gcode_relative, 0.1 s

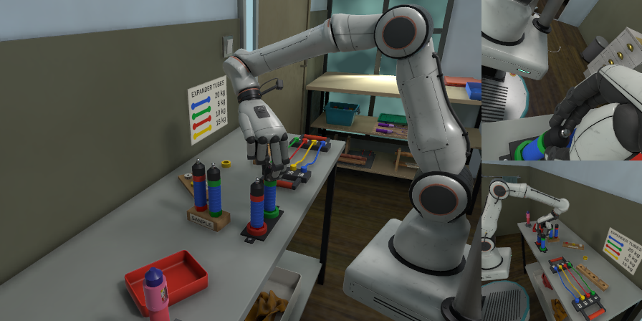R 454 117 144, 0 -2 -100, -90 43 0, 25, tips 21 43 177, 34 89 178, 9 90 178, -14 61 79, -31 59 72. Base. Camera -73 828 567, 61 -68 -41, -75 -66 -1

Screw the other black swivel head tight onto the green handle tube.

G91 G1 X0.0 Y0.0 Z0.0 A0.0 B0.0 C0.0 S10.6
M100 (thumb) 0.1 -5.0 1.0
M100 (index) 0.6 2.5 0.6
M100 (middle) -0.5 1.5 0.5
